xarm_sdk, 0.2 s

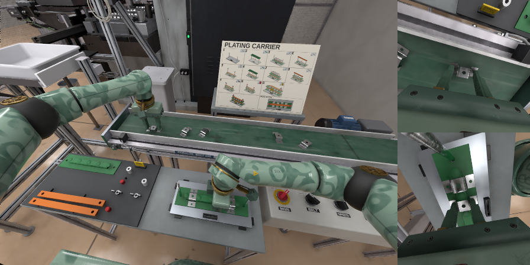R 343 -25 834, 0 1 -100, -100 0 0, 29. L 582 292 921, -1 0 -100, -5 100 0, 45. Base. Head 9 46. Camera 146 13 1374, 69 11 -72, 16 -99 0
right.set_servo_cartesian([343.1, -25.1, 834.5, -180.0, 0.5, -89.8])
right.set_gripper_position(223)
left.set_servo_cartesian([582.0, 291.8, 920.8, 179.8, -0.6, -177.0])
left.set_gripper_position(347)
base.move(0.0, 0.0, 0.0)
head.move(9.3, 45.9)

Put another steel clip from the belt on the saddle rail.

right.set_servo_cartesian([342.8, -25.4, 834.0, -180.1, 0.5, -89.8])
right.set_gripper_position(316)
left.set_servo_cartesian([582.3, 291.9, 916.3, 179.9, -0.5, -177.0])
base.move(0.2, -0.2, 0.0)
